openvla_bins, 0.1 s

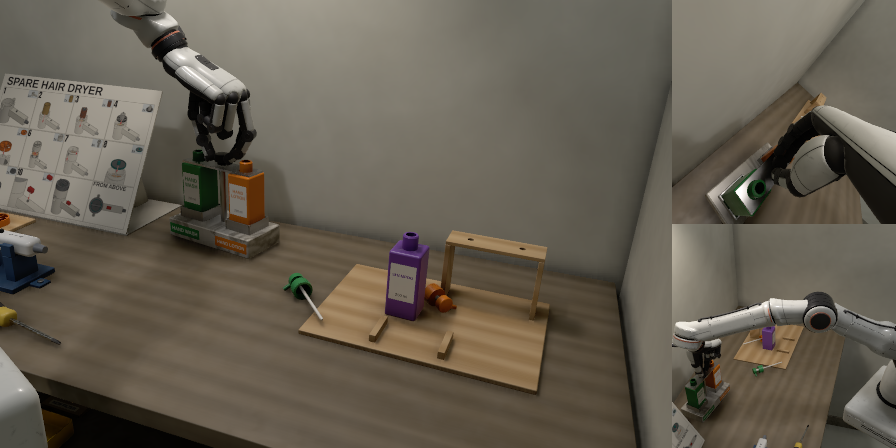R -217 -136 1133, -5 93 37, 98 11 -16, 20, tips 20 46 177, 33 87 178, 9 87 178, -15 61 80, -31 59 73. Base. Camera 1306, 4 -93 -37

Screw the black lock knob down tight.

128 128 128 128 126 127 33 126 124 129 128 130 128 128 130 128 128 128 128 128 128 128 128 128 128
